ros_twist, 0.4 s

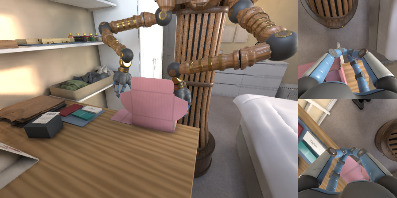R 444 -437 854, 0 -29 -96, -2 96 -29, 133, tips 0 -12 180, 10 2 179, 0 140 161, -12 0 180. L 440 11 798, -17 21 -96, -60 75 27, 130, tips 0 10 179, 13 0 181, 0 -139 161, -13 0 181. Base. Camera 1193 98 1235, -84 -35 -42, -38 93 -1

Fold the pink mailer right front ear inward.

right_twist: {linear: {x: 0.009, y: -0.002, z: -0.027}, angular: {x: -0.01, y: 0.00, z: 0.07}}
right_gripper: {position: 0.130}
right_thumb: {thumb_x: 0.000, thumb_y: 0.000, thumb_z: 0.000}
right_index: {index_x: 0.000, index_y: 0.000, index_z: 0.000}
right_middle: {middle_x: 0.000, middle_y: 0.000, middle_z: 0.000}
right_ring: {ring_x: 0.000, ring_y: 0.000, ring_z: 0.000}
left_twist: {linear: {x: 0.001, y: 0.001, z: 0.000}, angular: {x: 0.00, y: 0.00, z: 0.00}}
left_gripper: {position: 0.116}
left_thumb: {thumb_x: 0.000, thumb_y: 0.000, thumb_z: 0.000}
left_index: {index_x: 0.000, index_y: 0.000, index_z: 0.000}
left_middle: {middle_x: 0.000, middle_y: -0.007, middle_z: -0.003}
left_ring: {ring_x: 0.000, ring_y: 0.000, ring_z: 0.000}
cmd_vel: {linear: {x: 0.000, y: 0.000}, angular: {z: 0.000}}
